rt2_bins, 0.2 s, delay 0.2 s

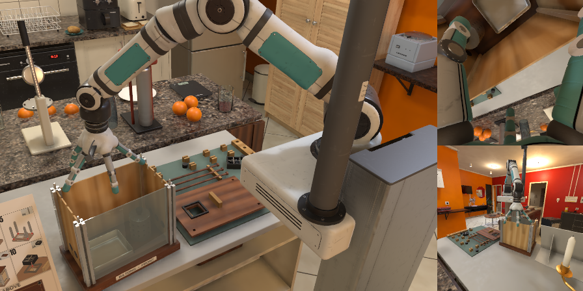R 522 440 255, 8 1 -100, 99 11 8, 158, tips 0 -90 147, 113 -36 129, 52 73 147, -52 73 147, -112 -37 130. Base. Camera -428 679 935, 70 -47 -53, -53 -84 5

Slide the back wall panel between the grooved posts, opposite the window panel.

0 138 117 136 127 131 126 33 128 132 127 128 128 128 125 124 127 131 124 127 128 128 128 128 128 128
